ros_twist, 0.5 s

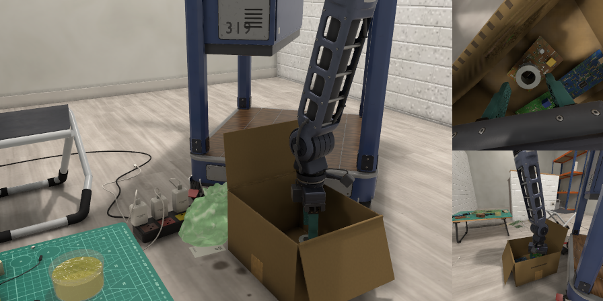R 486 121 80, -1 4 -100, 96 29 0, 60. Camera 1431 196 633, -89 -27 -35, -29 96 -1

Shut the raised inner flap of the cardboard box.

twist: {linear: {x: -0.022, y: -0.029, z: 0.231}, angular: {x: -0.02, y: 0.00, z: -0.15}}
gripper: {position: 0.060}
